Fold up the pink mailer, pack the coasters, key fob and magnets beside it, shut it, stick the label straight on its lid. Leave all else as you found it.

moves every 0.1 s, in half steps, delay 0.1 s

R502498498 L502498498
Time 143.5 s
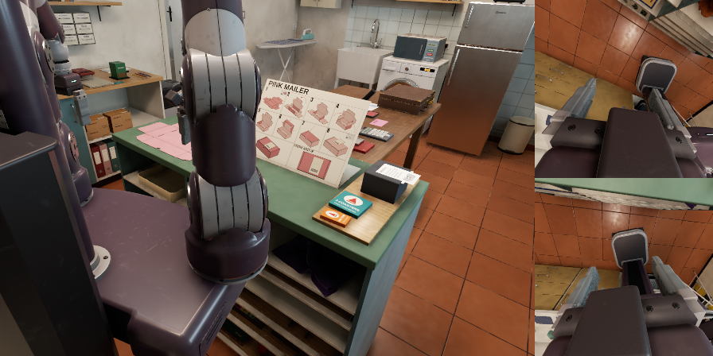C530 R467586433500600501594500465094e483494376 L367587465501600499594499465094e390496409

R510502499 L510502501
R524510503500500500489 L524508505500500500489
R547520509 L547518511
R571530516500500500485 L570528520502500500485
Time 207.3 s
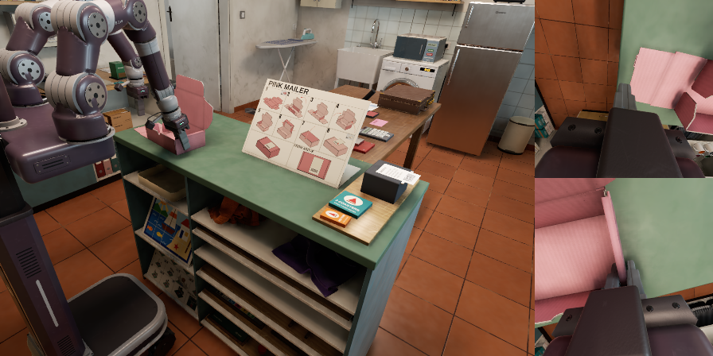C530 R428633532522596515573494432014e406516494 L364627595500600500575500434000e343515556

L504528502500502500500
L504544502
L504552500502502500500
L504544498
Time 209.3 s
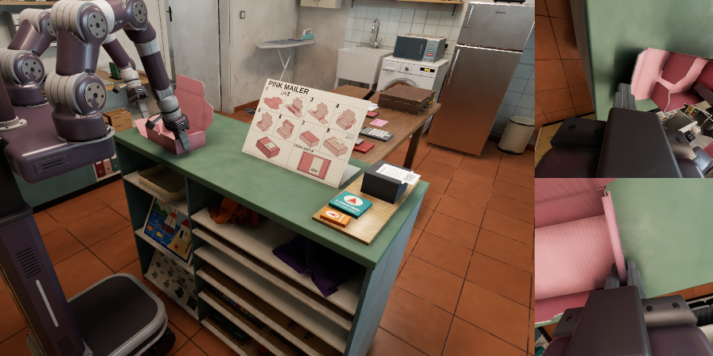C530 R428634531522596515573494432014e406516493 L371629591536588469565452441000e336525566

L520504480
L509500489496500498500
L503498494498500498500
hold
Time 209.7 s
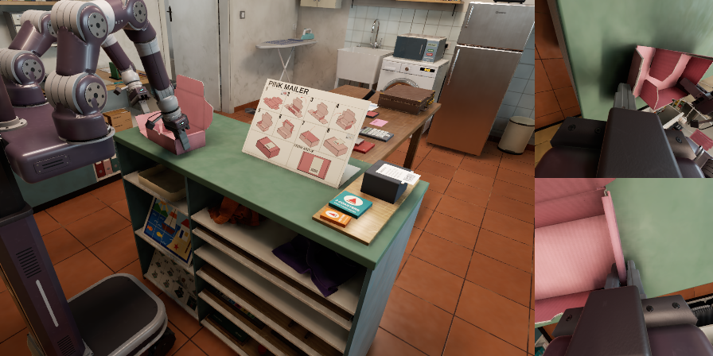C530 R428634531522596515573494432014e406516494 L375629587542583462562444445000e336528567

hold
L503494494
L505488493500500500524
L509484489500502500500
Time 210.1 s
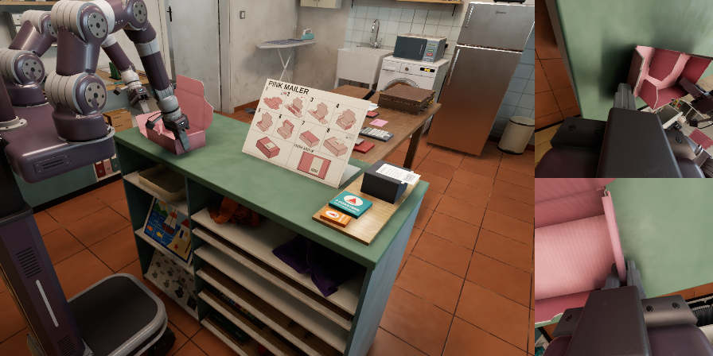C530 R428634531522596515573494432014e406516494 L375628587543582462561443445000e336528567

L516482484500502500537
L525482477
L531486471500500500504
L534492468498500500500
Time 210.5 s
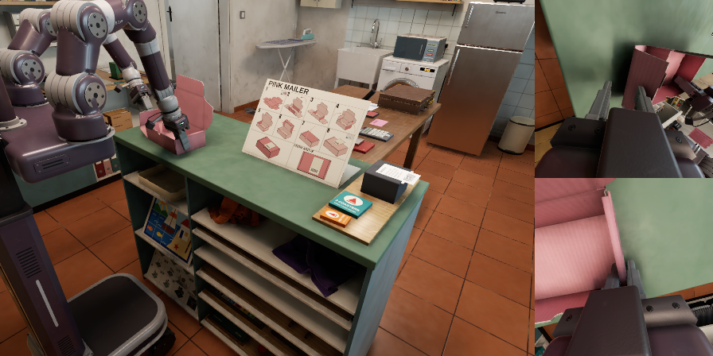C530 R428634531522596515573494432014e406516494 L379625584542582462561443445043e338524564

L536496466
L536500464
L538500464
L536498466504500502500
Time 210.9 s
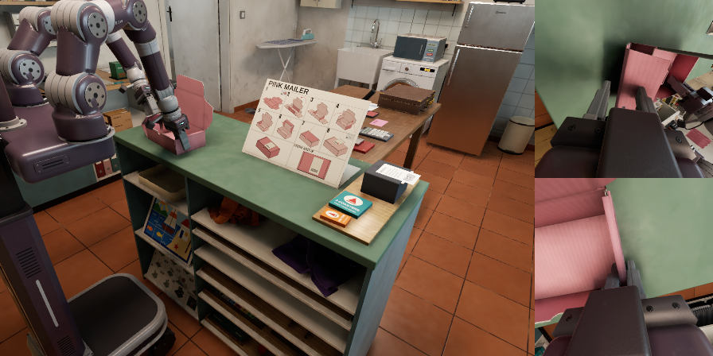C530 R428634531522596515573494432014e406516494 L386624577542582461561442445047e342522561

L534496468509500509500
L529500471516500518500
L525504477523500525500
L516512484529500529500
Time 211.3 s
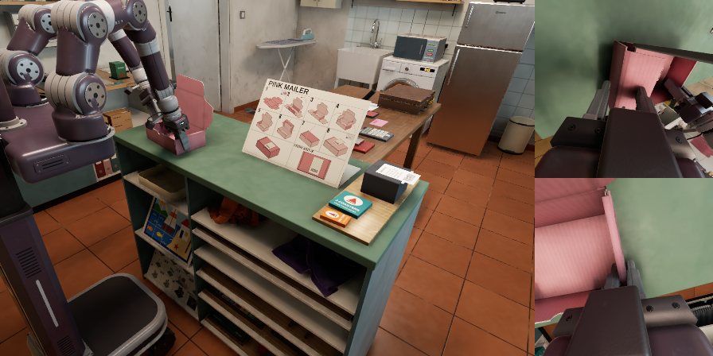C530 R428634531522596515573494432014e406516494 L393624571537587467564450442047e349519555

L509520491530500534503
L504530496528500533500
L500536500529500531491
L498536504525500525500
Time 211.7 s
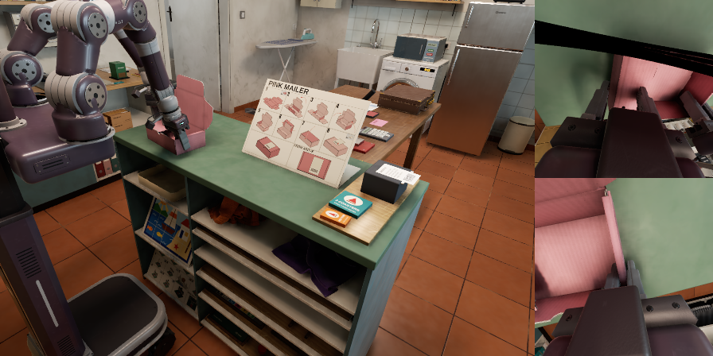C530 R428634531522596515573494432014e406516494 L396628568515598486573479434050e358516546

L493532505518500518491
L491522505511500511500
L491512505505500507490
L489504505504500504492
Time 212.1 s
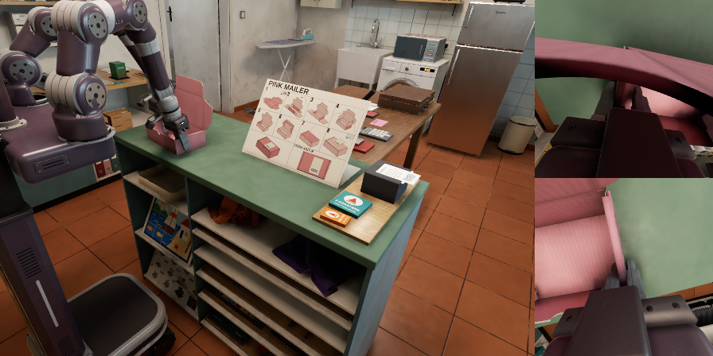C530 R428634531522596515573494432014e406516494 L395635569501600500574499433032e364520544

L489500507504500504490
L487498509507500509500
L487498509509500511490
L491498507509500511500
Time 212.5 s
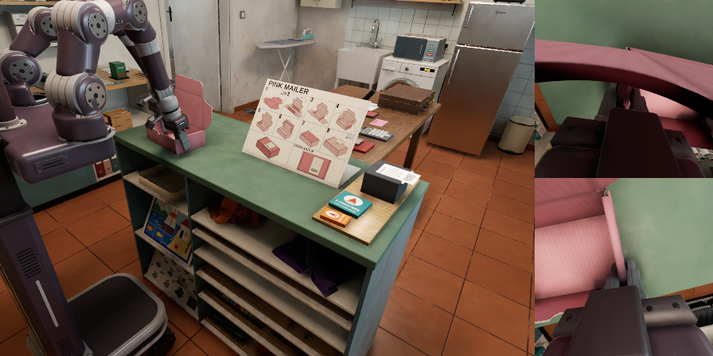C530 R428634532522596515573494432014e405516494 L394635570499600502574502433026e364520544

L491498505509498511500
L494498503507500507490
L496500502504500504491
L498500500502500504493
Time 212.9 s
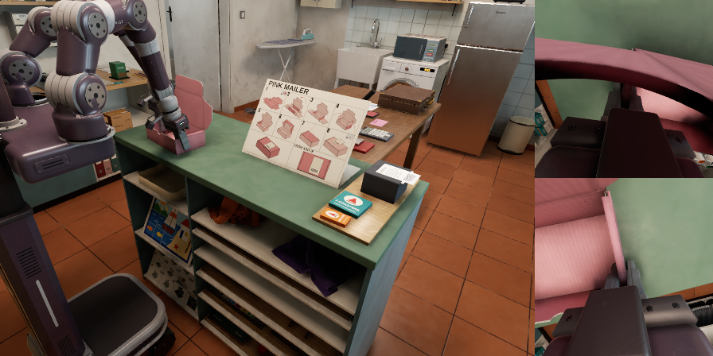C530 R428634532522596515573494432014e405516494 L393634571495600506574508433014e365519543

L498500500502500504493
L498500500502498502493
hold
hold
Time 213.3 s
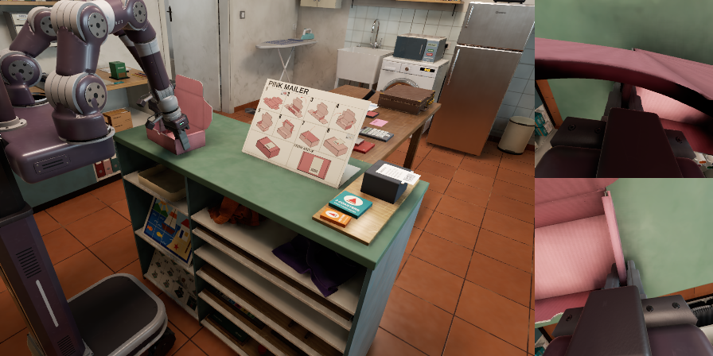C530 R428634532522596515573494432014e405516494 L393634571495600506574507433014e365520543

L496502500
L496504500
L494508499
L494512497502498504504
L492516497
L492520497502500504507
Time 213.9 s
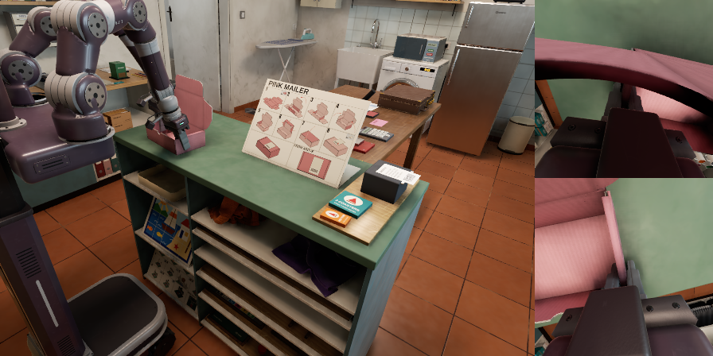C530 R428634532522596515573494432014e406516494 L393634571495600505574507433014e365520543

hold
L492516497
hold
hold
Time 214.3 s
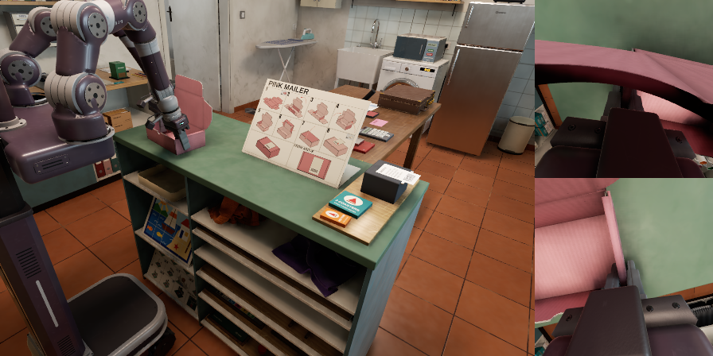C530 R428634532522596515573494432014e406516494 L393635571495600506573508433015e365520543

hold
hold
hold
R500498500500500500500 L500498500500500500500
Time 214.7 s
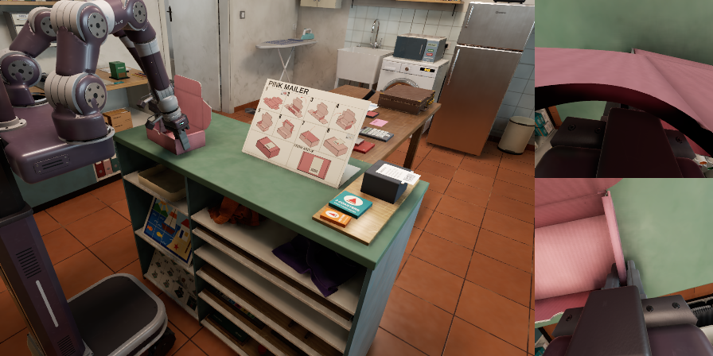C530 R428634532522596515573494432014e406516494 L393635571495600506573508433015e365520543

hold
hold
hold
hold
R498498498500500498518 L498498498502500500517
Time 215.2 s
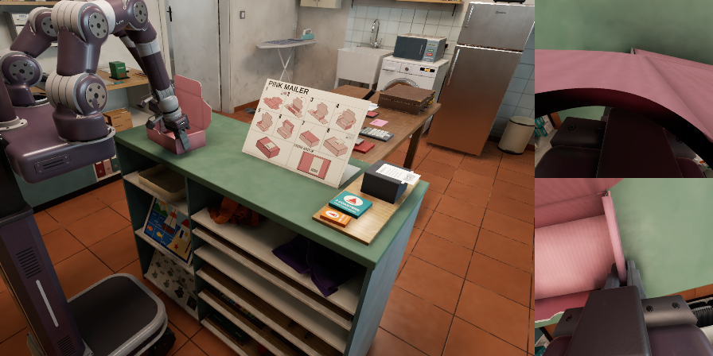C530 R428634532522596516573495432014e406516494 L393635571495600505573507432014e365520543

hold
hold
hold
R500496498496500504500 L496498498
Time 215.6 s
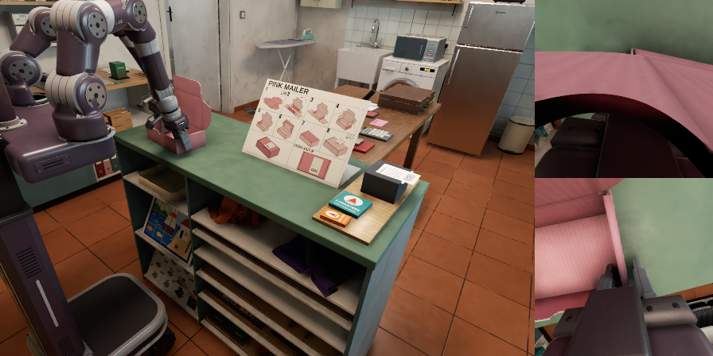C530 R428634532522596516573494432032e405516493 L393635571495600506573508433031e365520543

R500490498491500509500 L494496497498500500500
R500478498490500515500 L496482498494500497500
R502462500488502519500 L500460498493500493500
R502448504488502521500 L502442496493500493500
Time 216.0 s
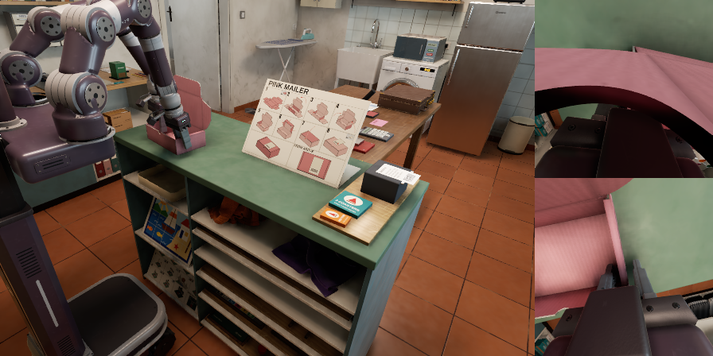C530 R428631532516598511574495432032e409512498 L392634571496600504573506432031e364519543

R497438508490498519500 L505430491496502496500
R505436511492490513500 L514432483500508498500
R519446506491480505500 L527446473502518500500
R535464496492466499495 L540462464504528500495
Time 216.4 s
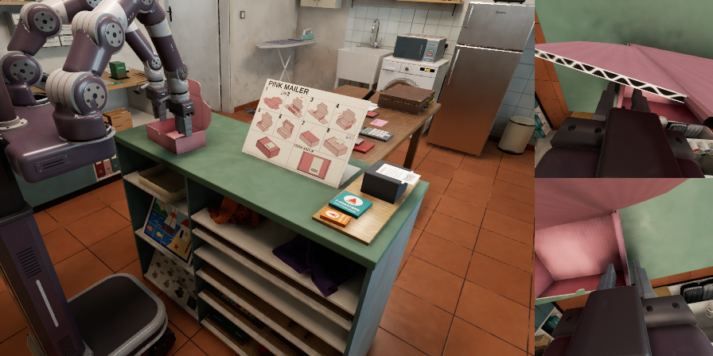C530 R429619534504600504575499434032e411504495 L394620570500600502572501430031e359510539

R547480479497454494500 L549478457508540503500
R554488470499446492492 L554486454510546501496
R554490464501444490500 L556488450510548501500
R553490462501444488496 L554488450510548501496
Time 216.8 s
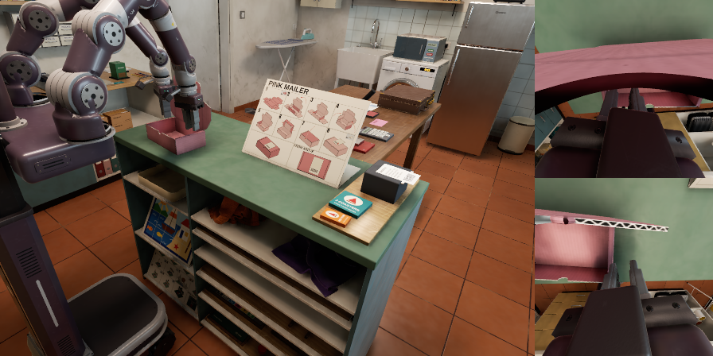C530 R437614531506600502590496456022e414502491 L403615563499600506554505416022e363507531

R550490463502444486500 L554490452512548501500
R550490463501442488496 L554488452512548501496
R552490466501442488500 L554488452510548501500
R552490466501444488496 L554490452510548501496
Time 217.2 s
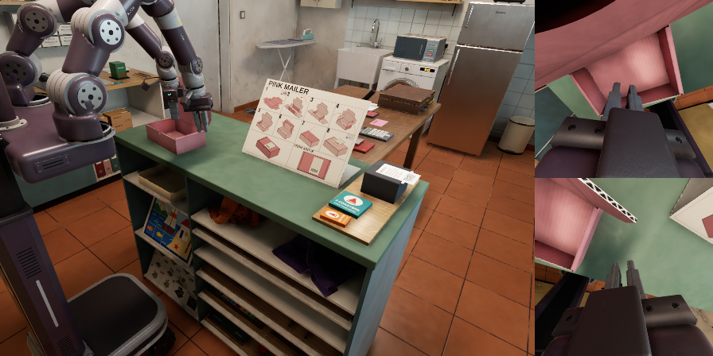C530 R450612523513599507599487502014e419499485 L416613551502599515517515403014e368508523

R550490465501444488500 L554490454510548499500
R550488465502442486500 L554488452510548499500
R550488465502442486500 L554488452510548501500
R546490467499444488496 L552490454510548501496
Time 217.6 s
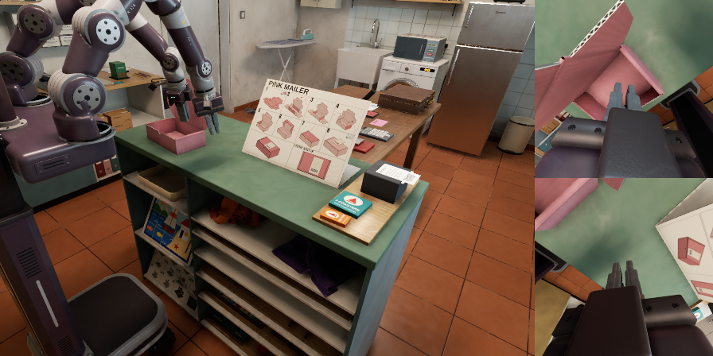C530 R462610516517597515588478543010e424497478 L428611541508597521481522404010e372509515

R546490469499448488500 L551490456510544499500
R539492472501454490495 L543490461508538499495
R527494479501464492500 L531492471506528501500
R515494488501478494500 L518494482502518500500
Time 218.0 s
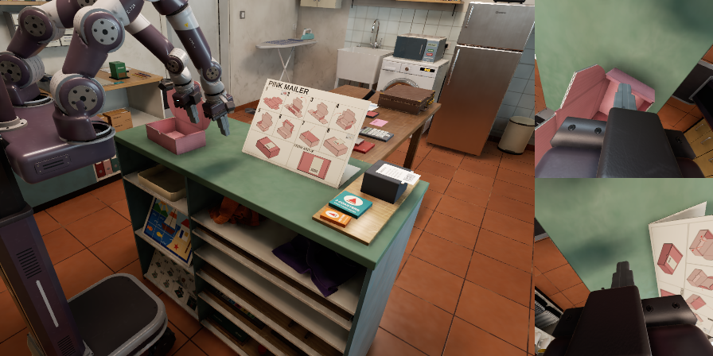C530 R472608509517596522564472572000e429497472 L439609531515596524451528418000e376511509

hold
L498498498500502498500
hold
L496498500
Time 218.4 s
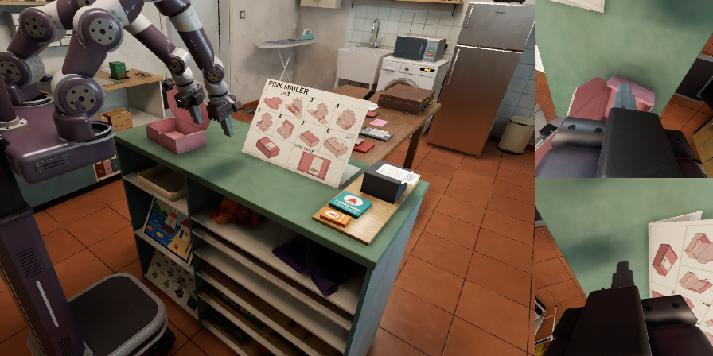C530 R474608507517596524556471578000e430497470 L442608529516596524444529422000e377512508

hold
R498498498500498500500
R496498500 L496498502
hold
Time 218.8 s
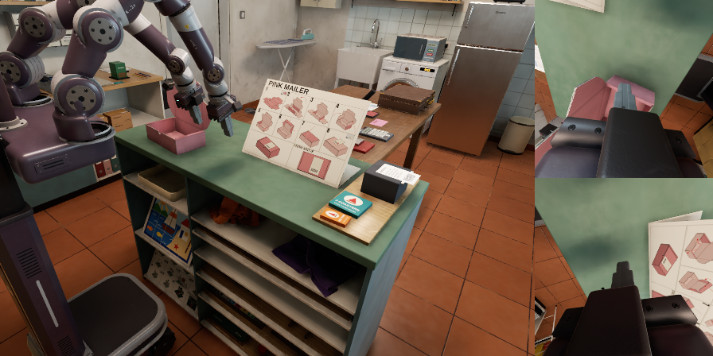C530 R474608507517596524556471578000e430497470 L442608529517596524444529422000e376512508

hold
hold
B500499500
B501494499
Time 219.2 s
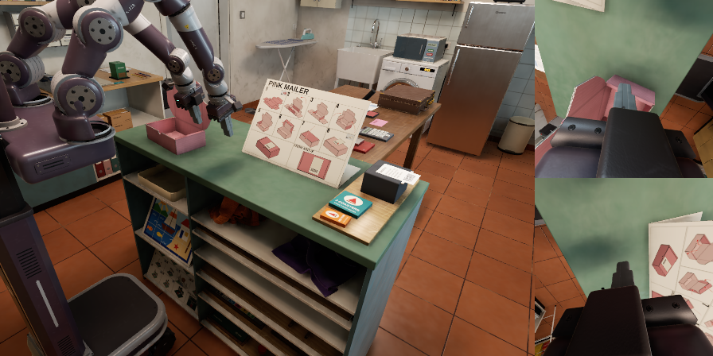C530 R474608507517596524555471578000e430497470 L442608529517596524445529422000e376512508

B502487498
B502479498
R502500496 B503470497
B504463496
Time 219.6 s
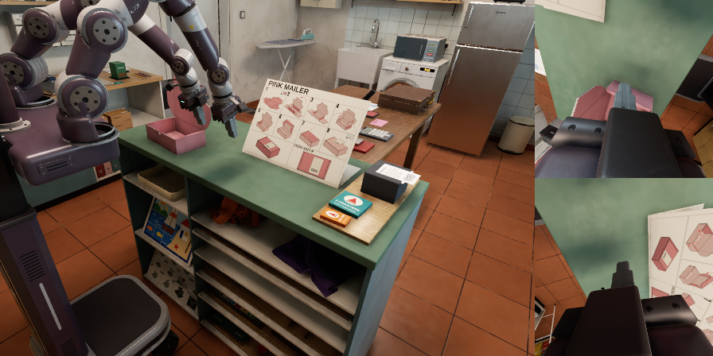C530 R479608503517596524556471578000e434497467 L447608526517596524444529422000e381512505

B505457495
B506450494
B507445493
B507441493
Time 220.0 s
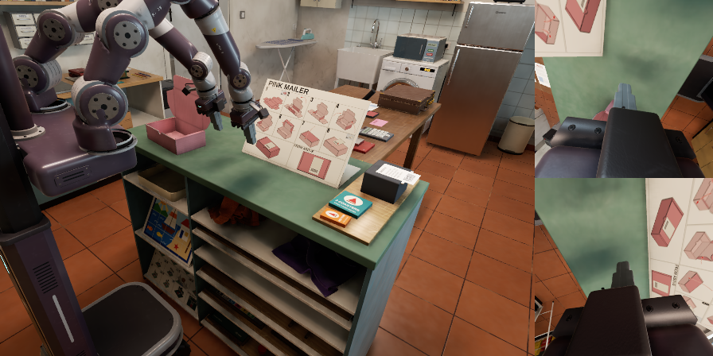C530 R497608491518596523557471577000e450497456 L466608513517596524443529423000e397512495

B507438492
B507434492
B507433492
B508431492
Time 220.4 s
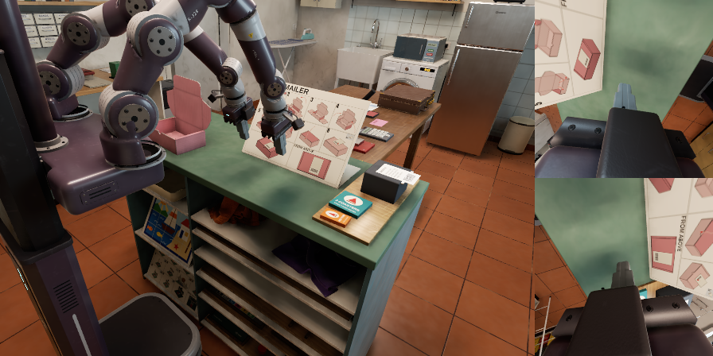C530 R521608473518596523559471575000e472497440 L490608496518596523441529425000e421512480

B508433492
B507434492
B507436492
B507439493
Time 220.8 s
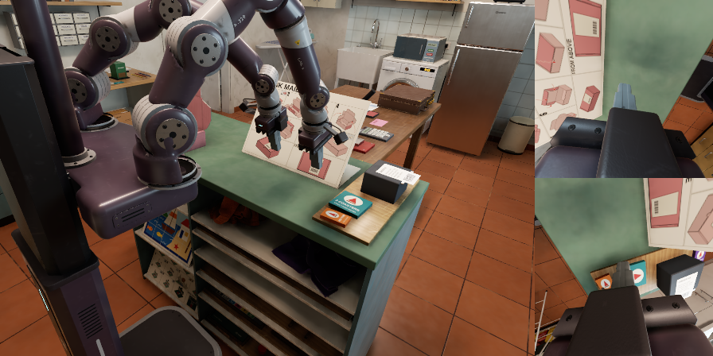C530 R544608455518596523560471574000e497497421 L513608479518596523439529426000e446512463

B506444494
L496498502 B506449494
B505455494
B505460495
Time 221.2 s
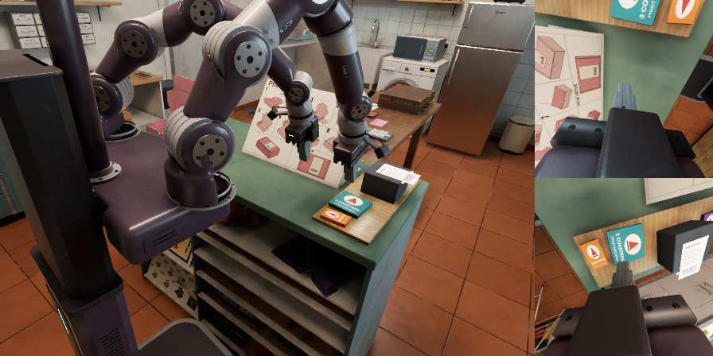C530 R567608436519596523562471573000e517497405 L537608461519596523438529427000e467512448

B504468496
B503475497
B502484498
B501491499
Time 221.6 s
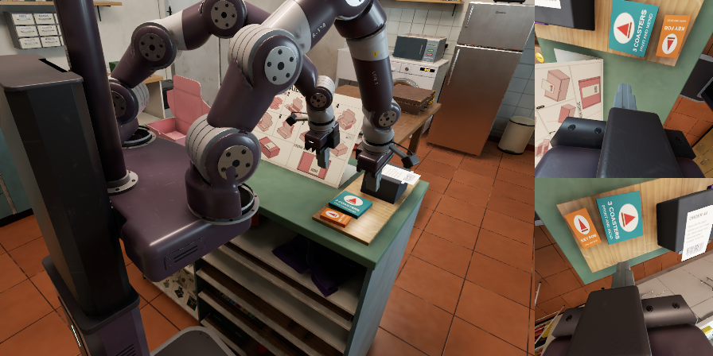C530 R578608427519596522563471572000e528497396 L548608452519596523437529428000e479511439

hold
hold
hold
hold
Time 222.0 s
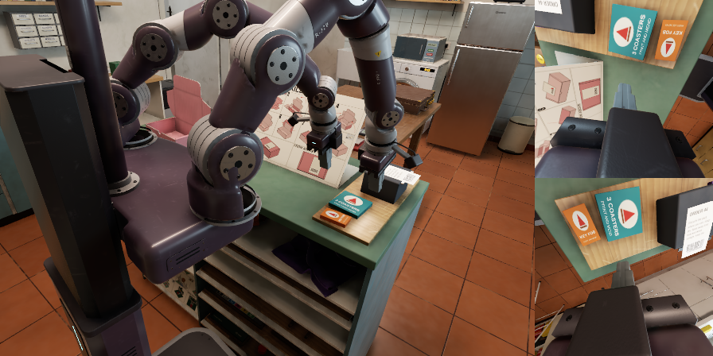C530 R578608427519596522563471572000e530497394 L548608452519596522437529428000e481511437

R502500500 L500500500
R507502509 L507504507
R514508518 L515510514
R523522529 L524526521
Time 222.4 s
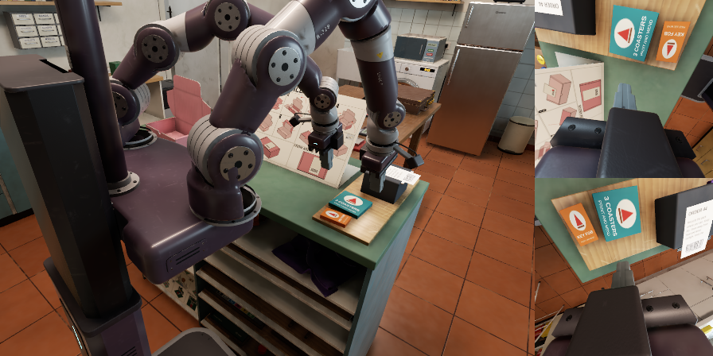C530 R580608428519596522563471572000e531498395 L550609453519596522437529428000e482512438

R528538533 L529544525
R521560529 L526564521
R510574519 L517576512
R501576510 L508578503
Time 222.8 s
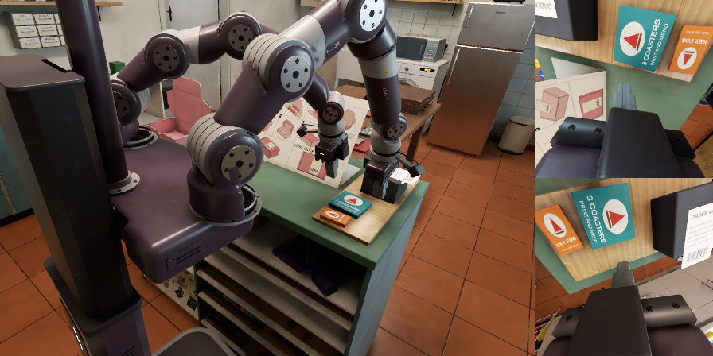C530 R585619434519596522563471572000e538506400 L556620457518596522437529428000e488522440

R493568505 L502570496
R492552501 L498552496
R494532501 L500532498
R492514503 L500516496
